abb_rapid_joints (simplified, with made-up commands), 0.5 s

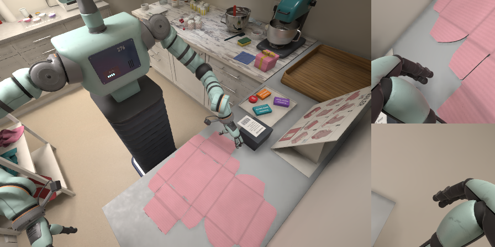R joints 25 91 -39 106 43 -26 84, 515 -427 1132, 42 21 -88, 90 -21 38, 81, tips 13 -10 103, 18 89 104, 3 90 105. L joints 32 31 -27 92 52 -98 71, 524 219 978, -11 -1 -99, -98 -14 11, 81, tips 13 10 103, 18 -89 104, 3 -90 105. Torso joints 400. Base. Camera 748 -173 1676, -50 35 -79, 64 76 -7
T_ROB_R: MoveAbsJ [25.0,90.5,-38.7,105.9,42.8,-26.3,84.0], v10, fine, tool0;
T_ROB_R: g_MoveTo 80.6;
T_ROB_R: Set_thumb [12.6,-10.4,103.3];
T_ROB_R: Set_index [17.8,89.0,104.3];
T_ROB_R: Set_middle [3.4,89.6,105.3];
T_ROB_L: MoveAbsJ [32.0,31.0,-26.9,92.0,51.5,-97.5,71.0], v10, fine, tool0;
T_ROB_L: g_MoveTo 80.6;
T_ROB_L: Set_thumb [12.8,10.4,103.3];
T_ROB_L: Set_index [17.8,-89.1,104.3];
T_ROB_L: Set_middle [3.4,-89.6,105.2];
Set_torso [399.9];
Set_base [0.0,0.0,0.0];

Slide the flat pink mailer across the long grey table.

T_ROB_R: MoveAbsJ [37.6,56.3,-35.0,92.5,55.2,-52.1,66.8], v400, fine, tool0;
T_ROB_L: MoveAbsJ [31.8,31.0,-26.9,92.3,51.5,-97.6,71.1], v10, fine, tool0;
T_ROB_L: Set_thumb [12.7,10.3,103.3];
T_ROB_L: Set_middle [3.4,-89.5,105.3];
Set_base [0.0,0.1,0.0];
